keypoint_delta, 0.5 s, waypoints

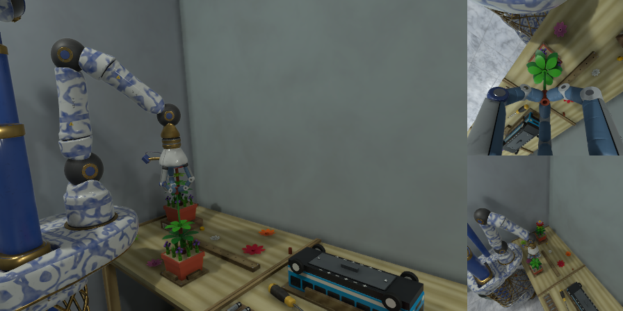R -207 307 1061, 0 100 0, 57 0 82, 8, tips 0 -12 131, 11 5 132, -11 6 131. Base. Camera 599, -1 18 98, 100 6 0

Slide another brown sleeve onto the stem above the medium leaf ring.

R500536500505500507495501493t500505497i492496495m508496494 B500500500
